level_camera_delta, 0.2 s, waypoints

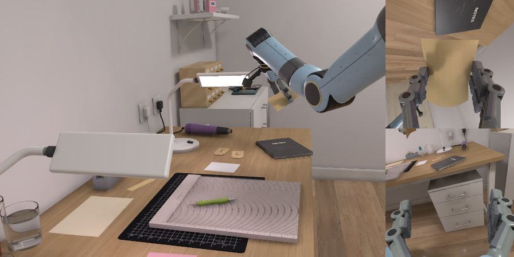R 849 363 1258, -94 12 31, 32 19 93, 104. L 296 221 1246, 43 79 44, -25 -37 89, 64. Camera 1214, -1 25 97, 100 6 0

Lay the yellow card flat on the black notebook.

R500500500 L522481516501501497499
